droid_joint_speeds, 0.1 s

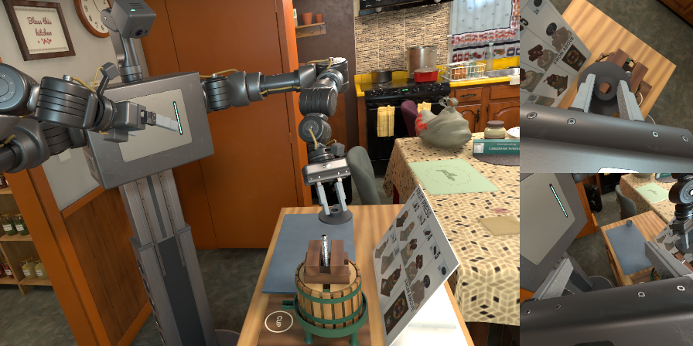R joints 84 41 -49 120 -61 46 -104, 368 -79 1397, -42 78 -46, 86 50 7, 110. L joints 93 50 -101 115 -55 -20 -58, 573 258 1125, 47 -23 -85, -45 -89 0, 34. Torso joints 913. Base. Camera 1137 -316 1546, -78 51 -35, 58 80 -14

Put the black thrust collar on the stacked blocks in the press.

[0.02, -0.02, 0.00, -0.01, 0.00, -0.01, 0.02, 0.00, 0.05, -0.31, -0.19, -0.13, 0.22, 0.04, -0.06, 1.00, -0.006, 0.000, 0.000, 0.00]
